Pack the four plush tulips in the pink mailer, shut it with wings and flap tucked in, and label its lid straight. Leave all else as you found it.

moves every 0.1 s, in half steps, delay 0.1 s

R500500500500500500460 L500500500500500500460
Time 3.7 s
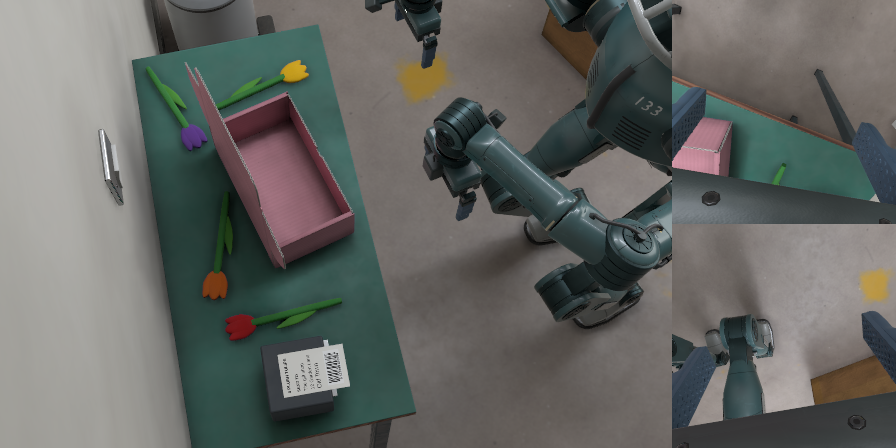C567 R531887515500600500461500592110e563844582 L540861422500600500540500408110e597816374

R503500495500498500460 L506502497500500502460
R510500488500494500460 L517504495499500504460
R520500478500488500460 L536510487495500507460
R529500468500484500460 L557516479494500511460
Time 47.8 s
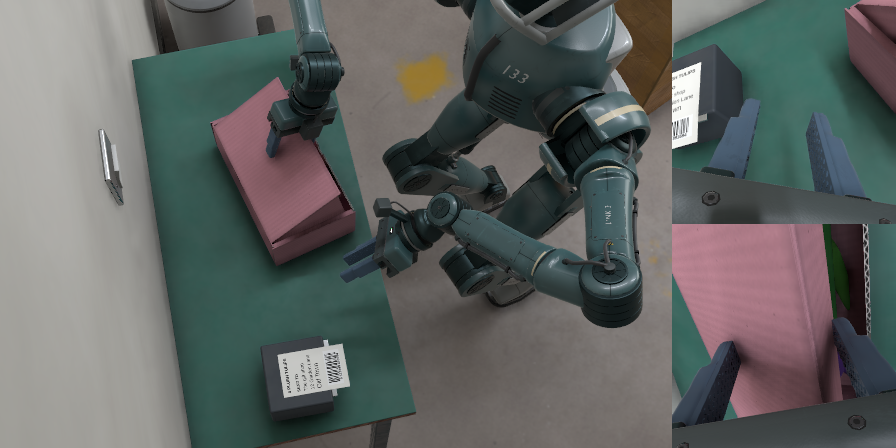C567 R472883454470594485584534542070e479823536 L497883390421558478517553583036e597823360

L505512450472524493500e546540485
L505514448472524493500e545542488
L503514451471524495500e541542491
L503514451471524497500e538538495
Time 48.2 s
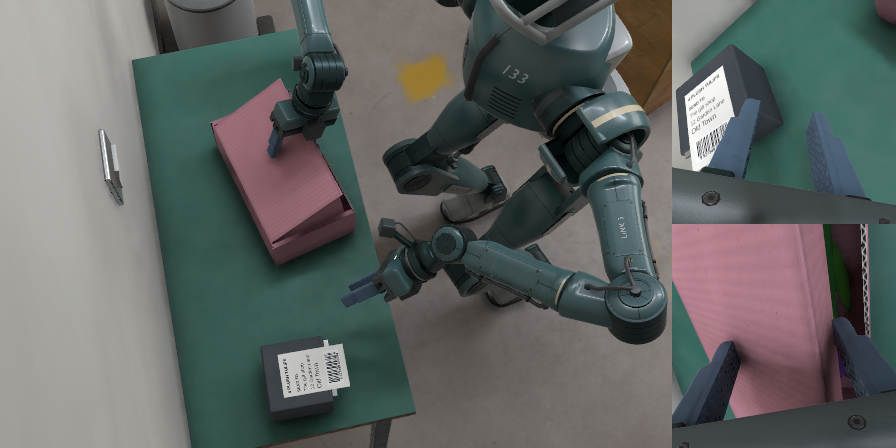C567 R472883454469594485584534542069e478823536 L499885380421558480532566568036e604829357

L505514450471524497500e538536497
L504514453471522497500e532532498
L503514451471522497500e532532498
L503514451471524497500e529530501
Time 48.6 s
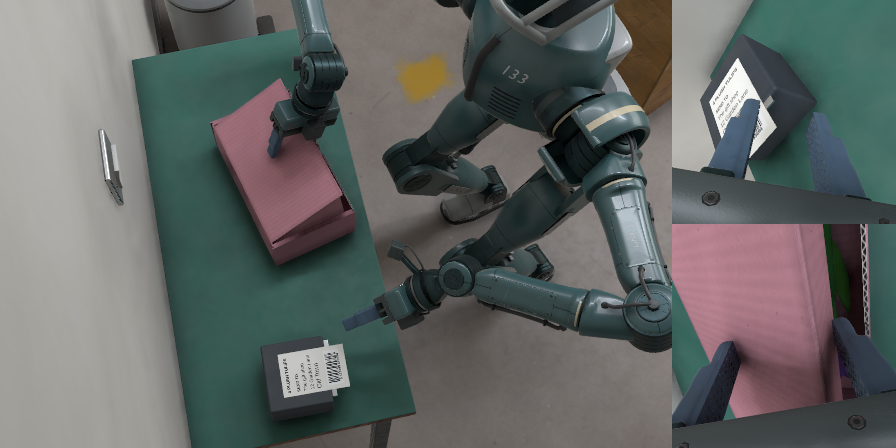C567 R472883454470594485584534542070e479824536 L500888370419556482544578545036e612837356

R498512502502500498500 L506514452471524497500e523522502
L504514455473522497500e521514502
L503512461477518498500e513508502
L501508473484512499500e506510501
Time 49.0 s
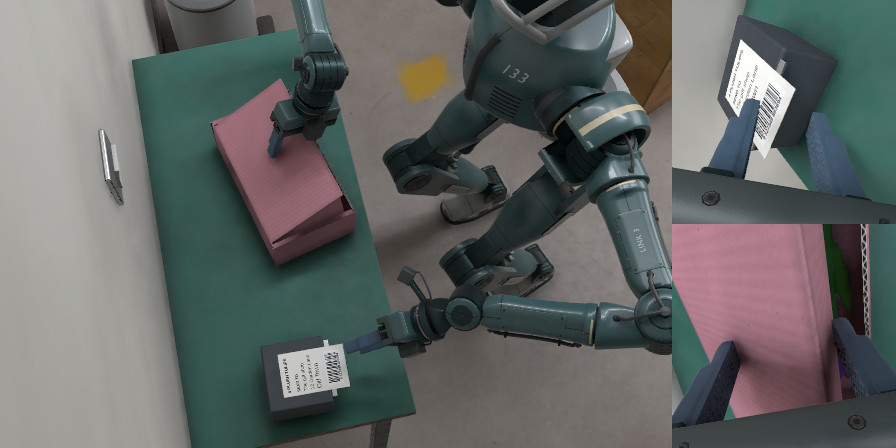C567 R472884454469594484584535541069e478824537 L501892358417554485552584516036e618843357

L501504486492508499500
hold
hold
hold
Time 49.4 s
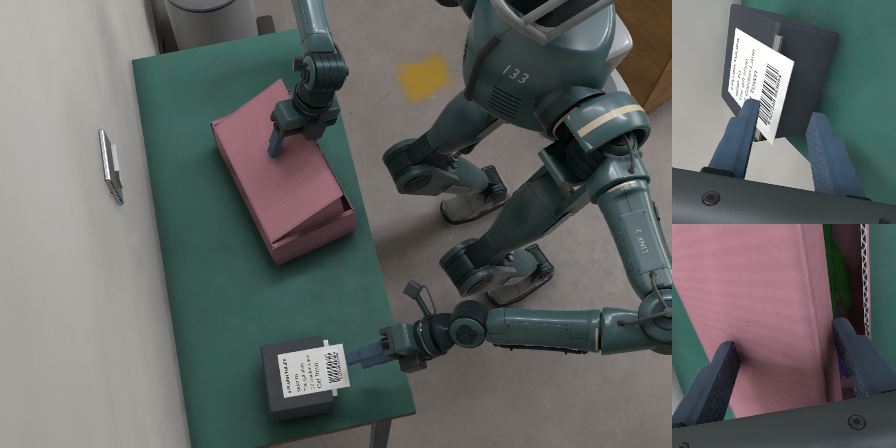C567 R472884454469594484584535541069e478824537 L501892355416553486552585509036e619844357

hold
hold
L496502501
L494502501
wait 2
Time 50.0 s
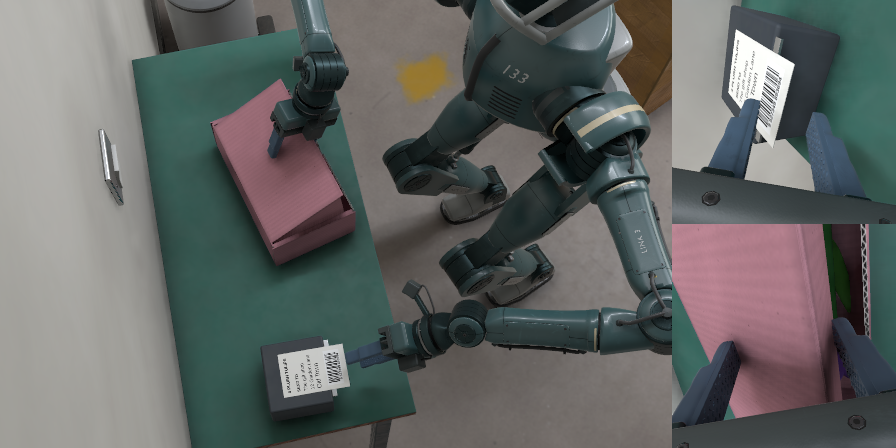C567 R472884454469594484584535541069e478824537 L501892355416553486552585509036e618843357

hold
R505508505508502486500 L496504499
R510508510512504477500 L489504496
R514510512517502470500 L481504495
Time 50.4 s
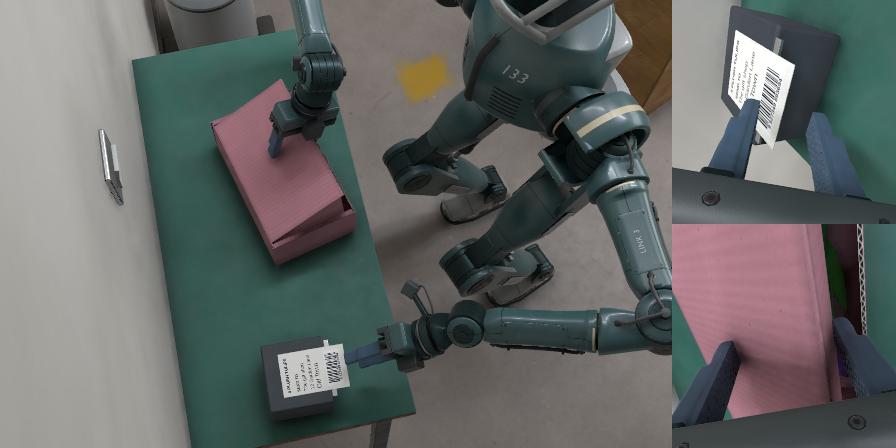C567 R472884454474595486586530542070e478824536 L500893355416553486552585509036e618843357

R519512513520502466512 L477506494
R518516511518500464500 L475506494
R512518508516500467500 L475504496
R505522503515502471500 L481502497
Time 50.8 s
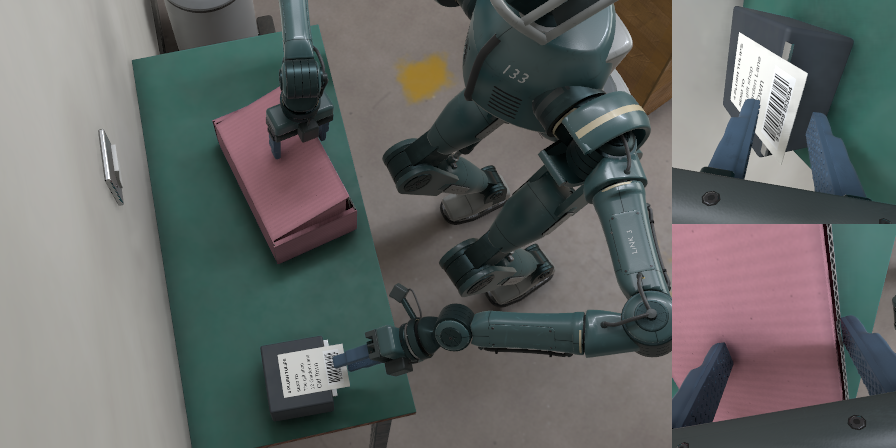C567 R476885457496600497590505544082e478826533 L495894354416553486552585509036e613843356

R503522504512502477500 L489500498500500500464
R500522502508500486500 L496498499
R500524502505500493500 L498496498
R500524502 L500494498
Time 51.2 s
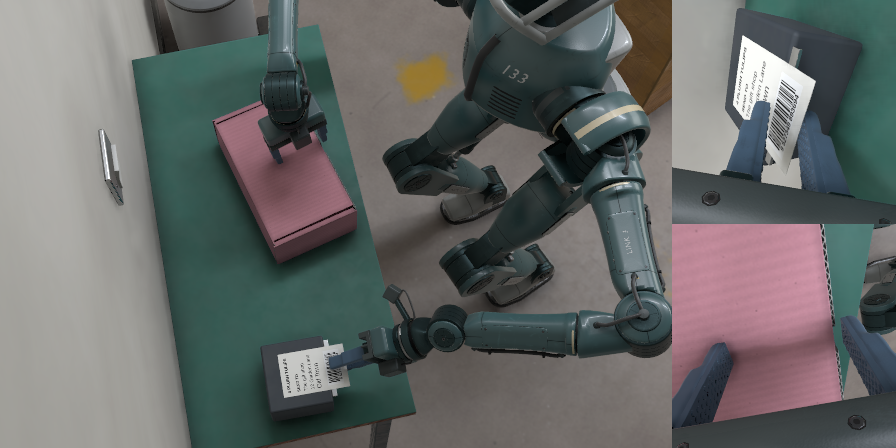C567 R476889457509599504589490544082e477830529 L493894353417553486553585509018e610842356

R500520502 L496488499
R500520502 L496492499
R500522502 L500502500500500498500
L500500500
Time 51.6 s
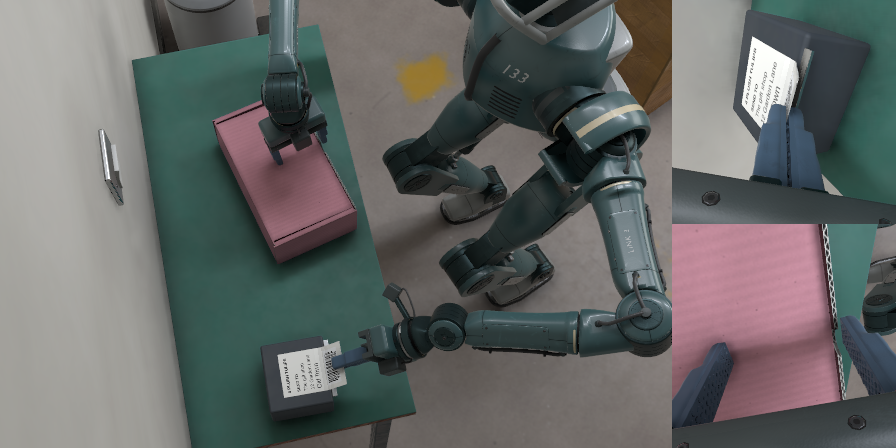C567 R476890457508600504590492543081e477831529 L493891353416553486552585509000e610842356

hold
hold
R500514502 L500492500
R498504502503502493460 L500476500
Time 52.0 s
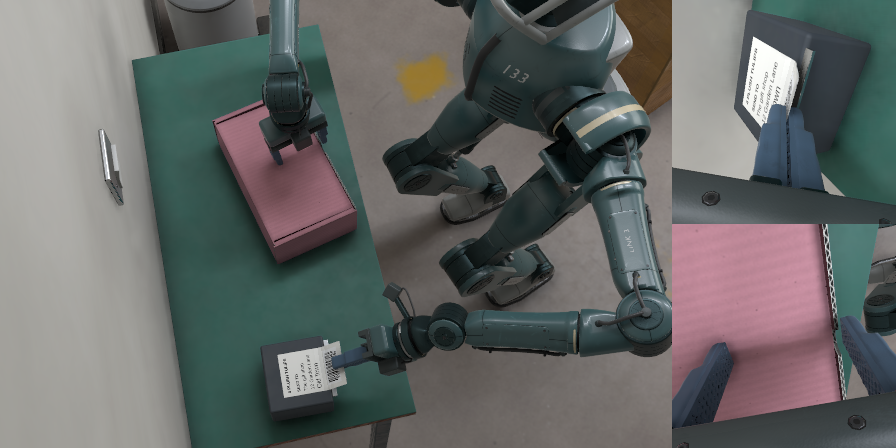C567 R476890457507600503590492543081e477830529 L493891353416553486552585509000e610842356

R492490501503502495460 L500454500
R482474501502502498460 L499436506e507470505
R462470501498500502460e504484499 L495428529500498498500e499470504
R441478501497500507460 L487432553500496498500e486478501
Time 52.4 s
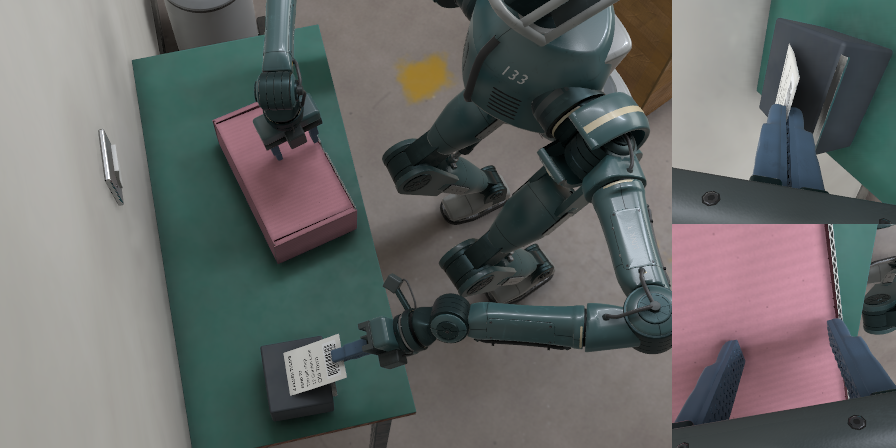C567 R473886457509600504590490543058e477830529 L493880355417553486552585509000e612838356

R433484498495500507460 L481448575500494500500e468472502
R435490500496500509460 L478462591500492500500
R441490501497502509464 L477468598500492500500
R449490499497502507500 L478472600500492500500
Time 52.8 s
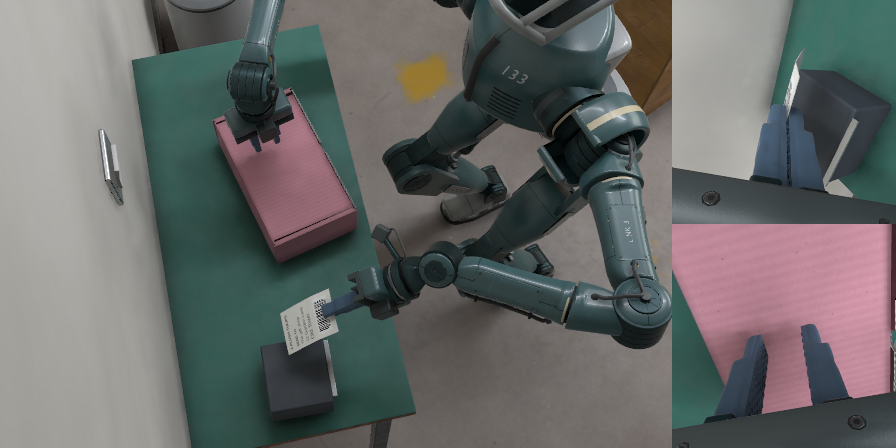C567 R458882457502600501590497542018e478828529 L488867375418554481552584512000e602830357

R465494500 L475480598500492500500
R480496500498500502500 L474484602500492502500e413462524
R492498499 L476490602500492502500e406460533
L476496602500492500500e402466542
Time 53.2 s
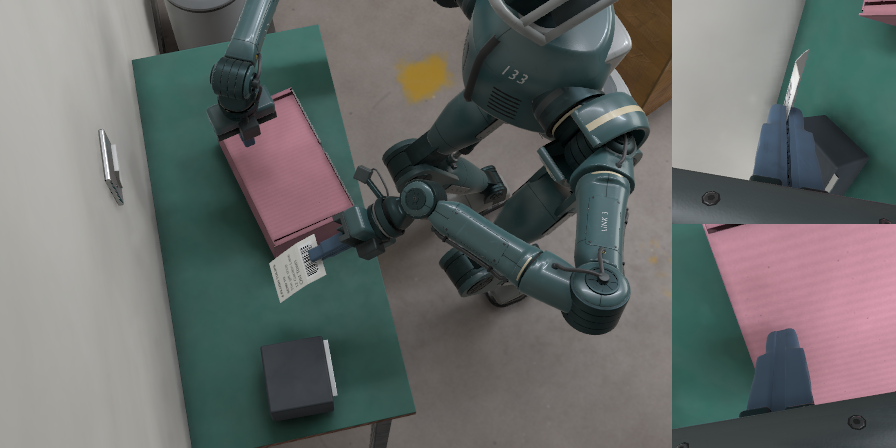C567 R452881457501600500591499542000e478828528 L483864395419553476551585515000e588825361

L476500602500492500500e398472553
L474502602500492500500e401476561
L474500602500492500500e403480571
L476502602500492500500e409484580
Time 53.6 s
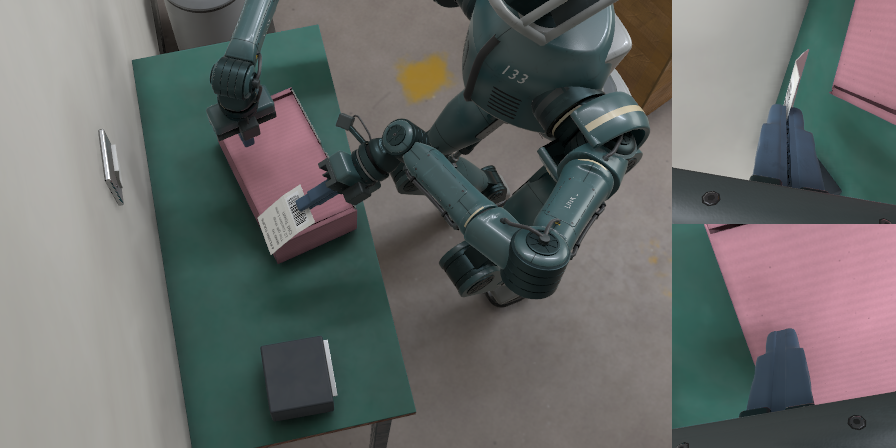C567 R453881457500600500591500542000e478828528 L477864418420553471550585518000e566818372

L476502602500492500500e416488586
L476502602500492500500e425492591
L479508595500494500500
L485520584500494500500
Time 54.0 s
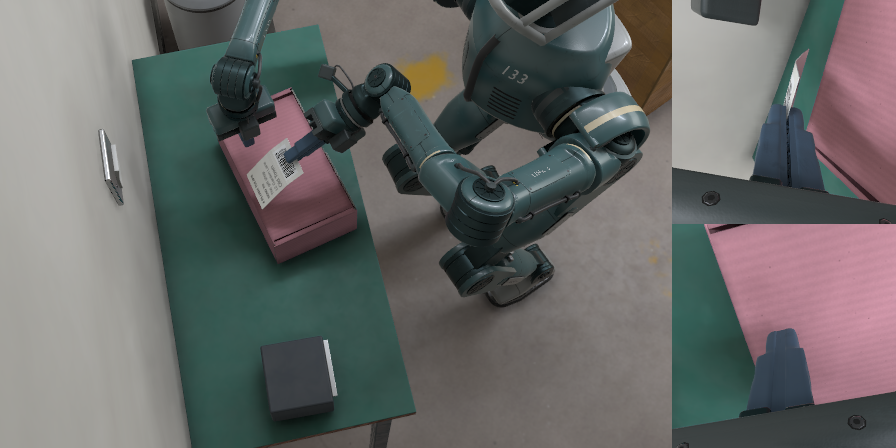C567 R453881457500600500591500542000e478828528 L472864441423553466549585521000e547815391

L498538553
L509552527
R505502493 L519556513
R509504484 L525554512
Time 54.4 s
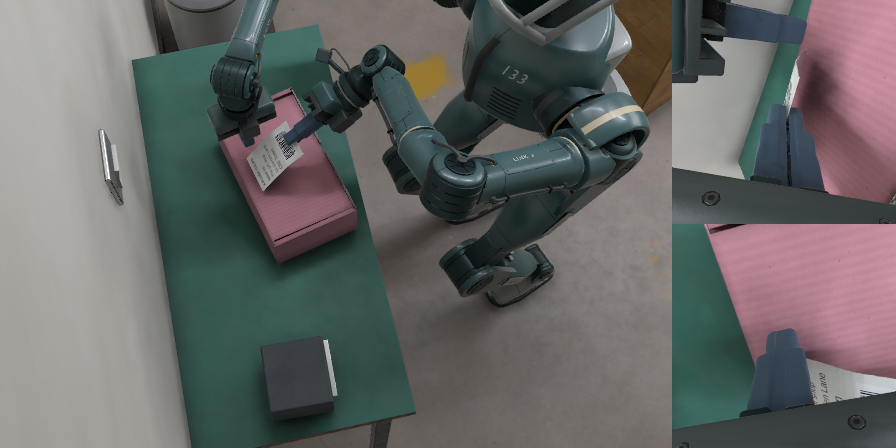C567 R453881457500600500591500542000e478828528 L472873451423553464548585522000e538819404

R521506470 L524552510
R527510458 L518546507
R527522460 L509534504
R523534467 L504522501
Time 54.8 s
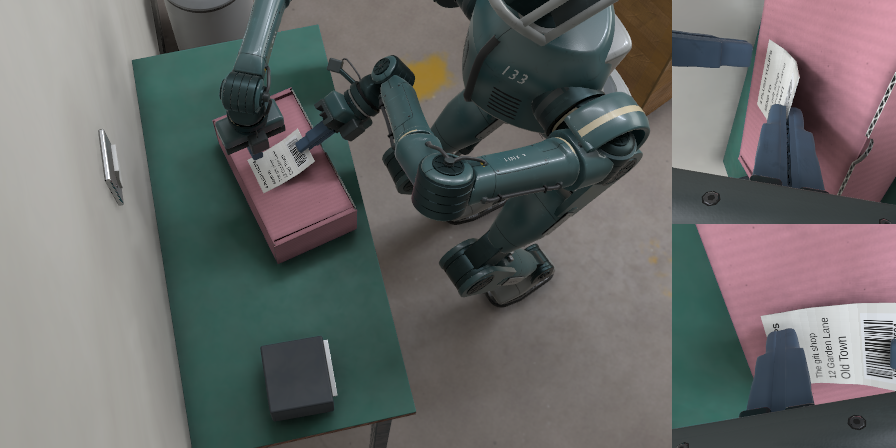C567 R457883450500600500591500542000e478829523 L477884453423553464548585522000e535824406

R511536482 L502510502
R503530495 L502502500500500500512
R500520500
R500510500
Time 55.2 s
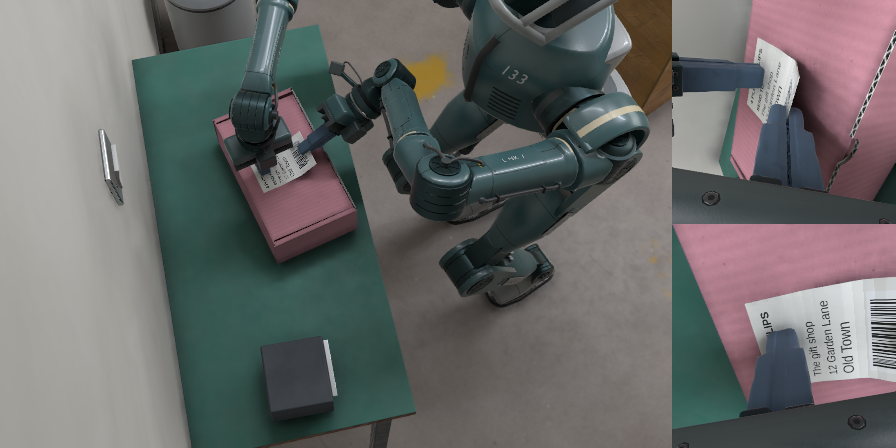C567 R459890447500600500591500542000e478832519 L477886453423553464548585522000e534826406

R500510500 L500500500
hold
hold
hold
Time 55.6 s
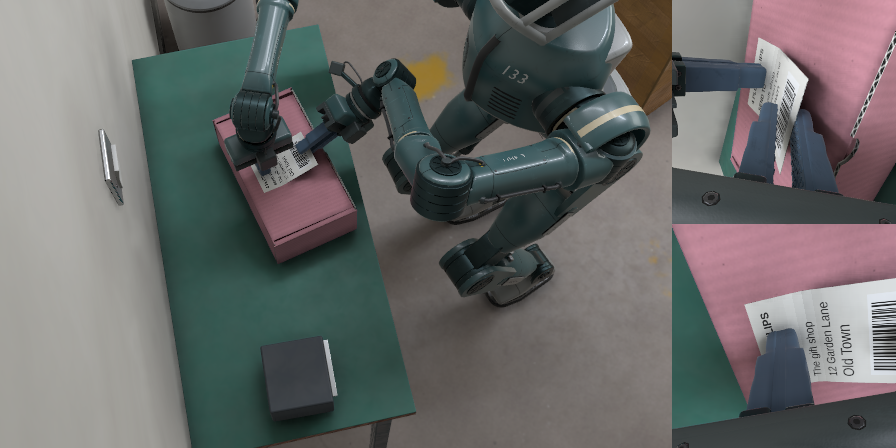C567 R459890447500600500591500542000e478832519 L477886453423553464548585522012e534826406

hold
hold
hold
hold
L500500498
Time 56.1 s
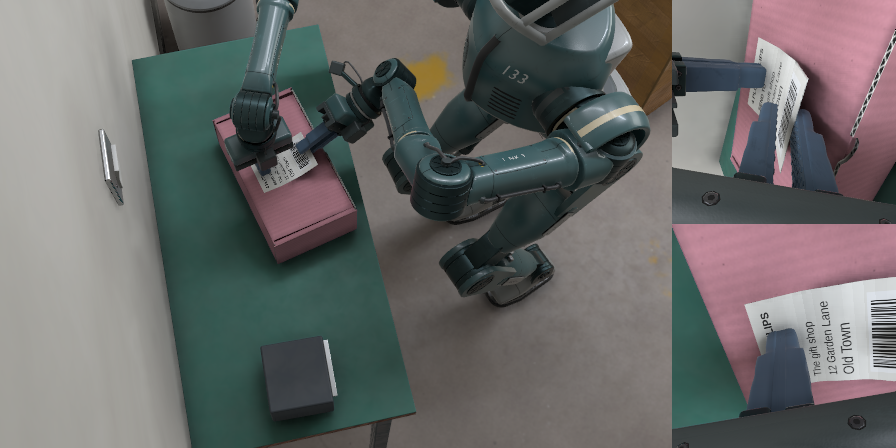C567 R459890447500600500591500542000e478832519 L477885453423553464548585522012e534826406

hold
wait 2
L509500503
L522498508
L539490515
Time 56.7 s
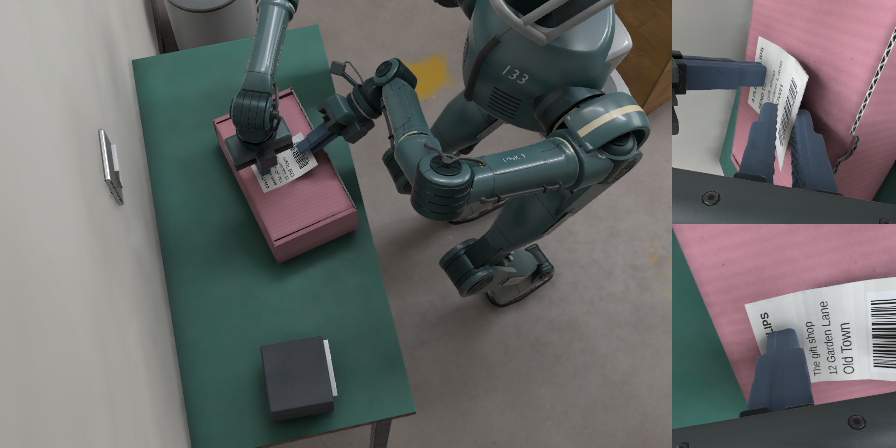C567 R459890447500600500591500542000e478832519 L478885453423553464548585522012e534826406

R500508500 L551480511502500500518
R500498500 L550466473
R505490503 L541454434
R525484512 L535448414e565456419
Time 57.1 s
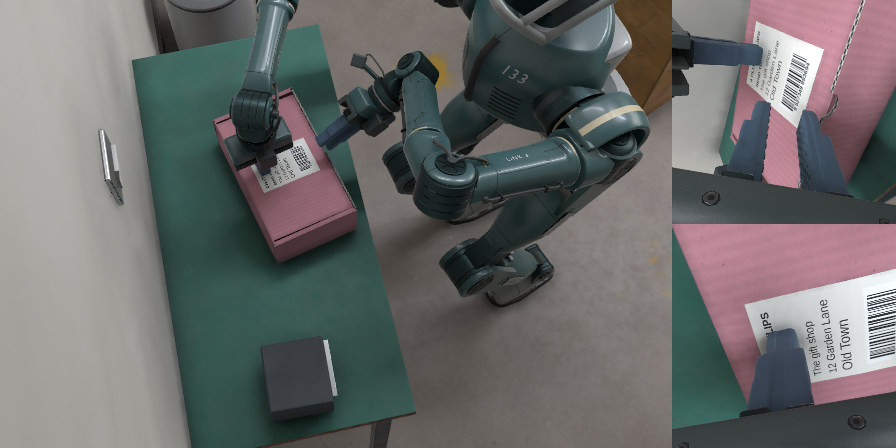C567 R459890447500600500591500542000e478832519 L488881453423553465548585523026e537822404

R542486521 L533448415
R538502519 L526458428
R526516511 L517472448
R513520506 L509486472498498500500
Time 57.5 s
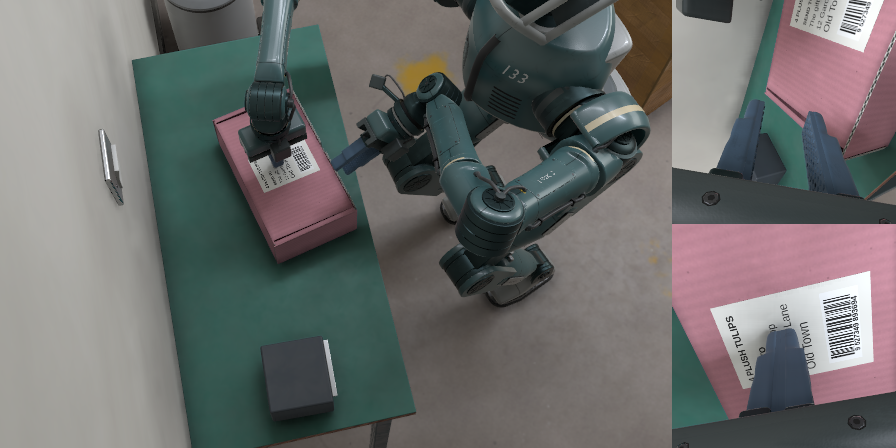C567 R467889450500600500591500542000e477830525 L496869434423554465548584523030e554814383

R505516503 L503496491
hold
R498506502
R500496502
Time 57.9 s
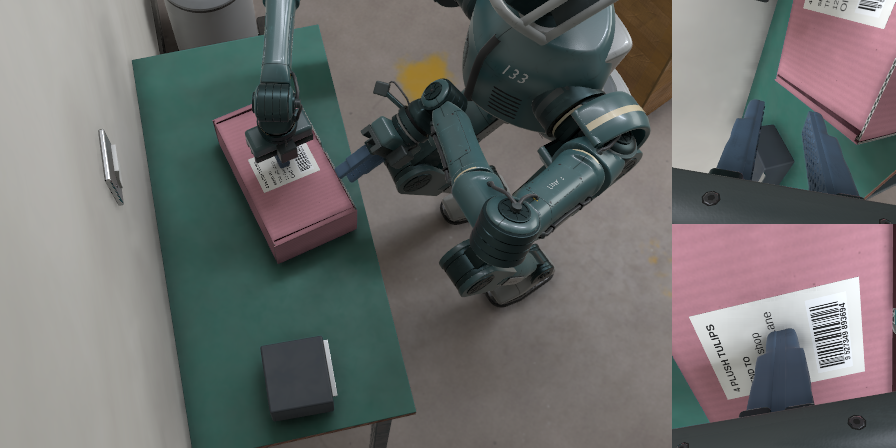C567 R468890450500600500591500542000e477831525 L497868432423553464548585523030e555814383

R503486504
R523482512
R542486521
R540504519e502486520
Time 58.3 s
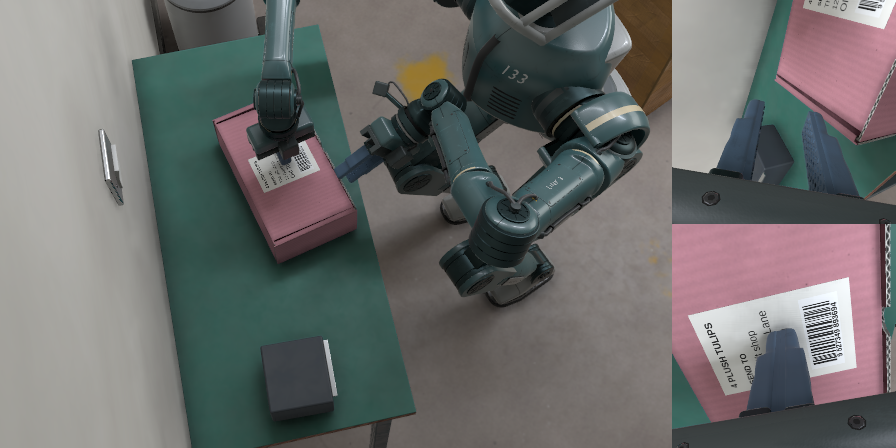C567 R472888452500600500591500542000e477829528 L496868431423553464548585523030e555814383

R525518512e500498510
R511522506
R504518501
hold
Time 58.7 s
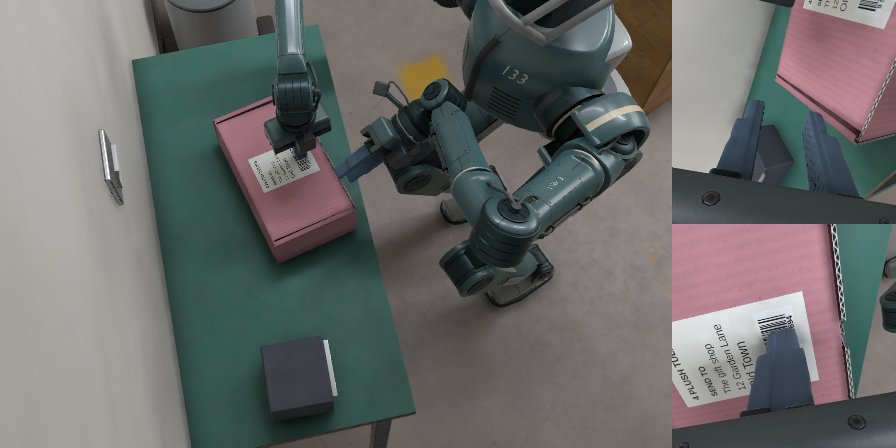C567 R476891455500600500591500542000e477829529 L496868432423553464548585523030e555814383

R500508500
hold
hold
R500490500 L500500500500500500540
R499468504500500500540
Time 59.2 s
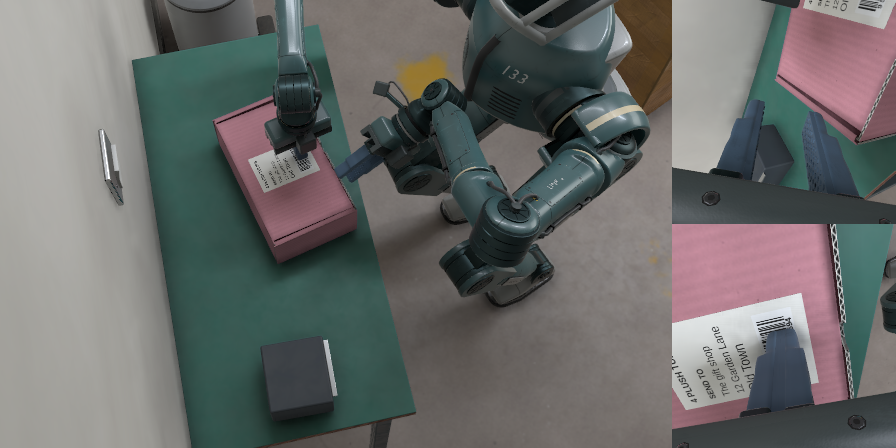C567 R476891455500600500591500542000e477829530 L496868432423553464548585523030e555814383

R484446523500500500540
R466440549500500500540
R452450570500500500540
R446464581500500500540
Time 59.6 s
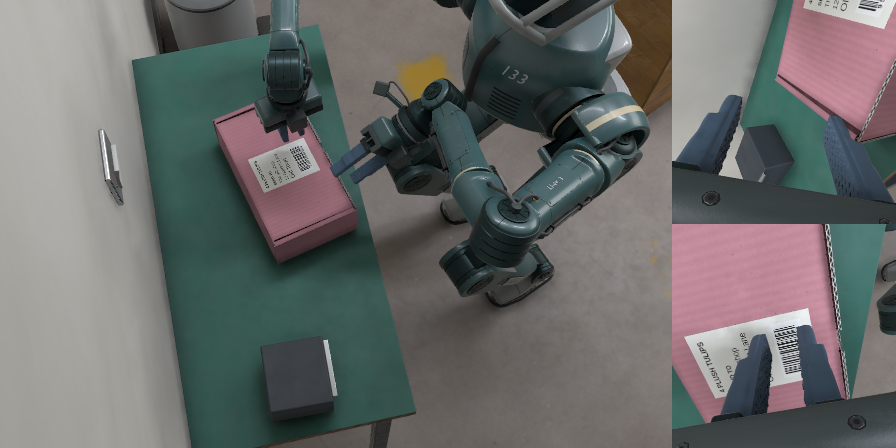C567 R471879462500600500591500542025e478826535 L497868432423553464548585523066e555814383

R442472584500500500540
R444474581502500500540e512496565
R459478562502500500532
R473486542
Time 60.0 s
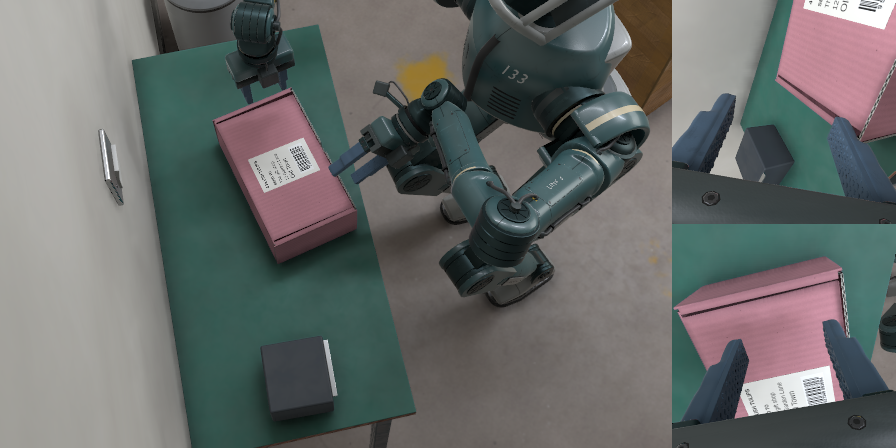C567 R459873482500600500591500542066e480825553 L497868432423553464548585523070e555814383

R487494519
R497498505
hold
R500500500
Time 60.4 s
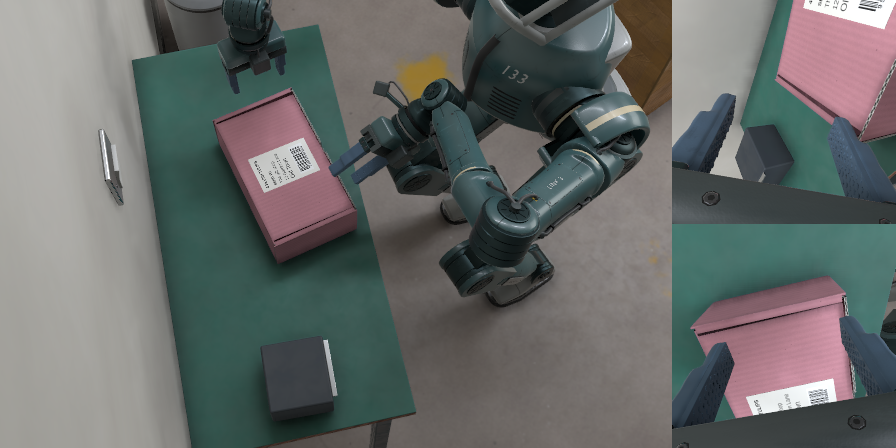C567 R457872484500600500591500542080e481825555 L497868431423553464548585523070e555814383

hold
hold
hold
hold
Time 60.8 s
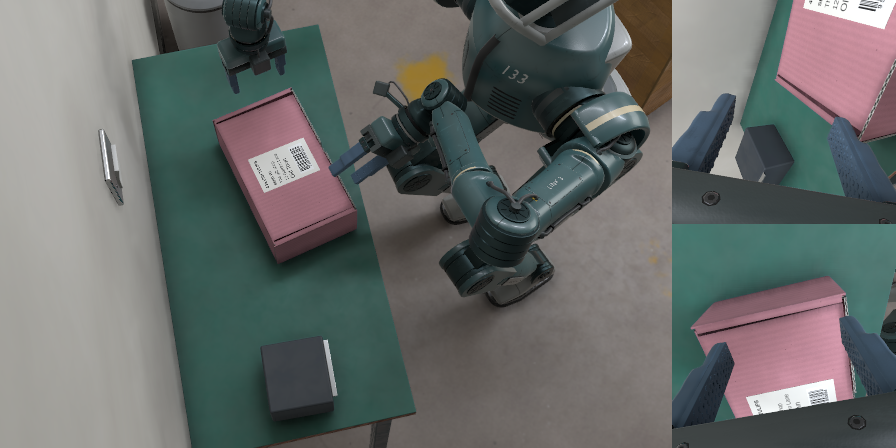C567 R457872484500600500591500542080e481825555 L497868432423553464548585523070e555814383

hold
hold
hold
hold
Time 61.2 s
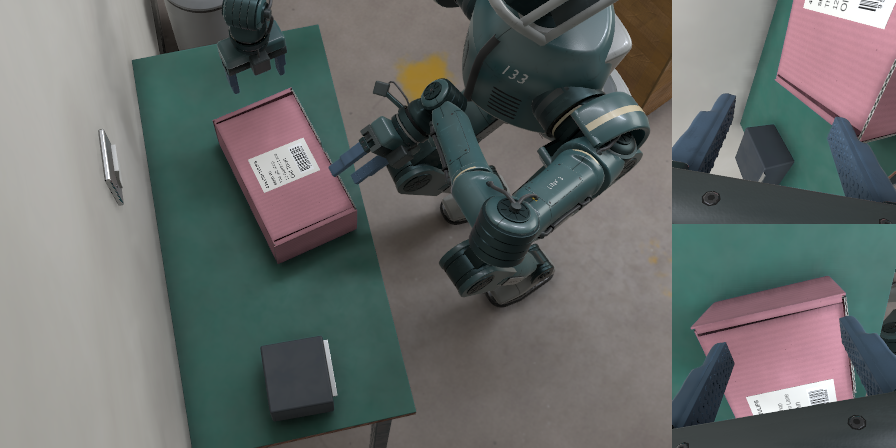C567 R457872484500600500591500542080e481825555 L497868432423553464548585523070e555814383

done
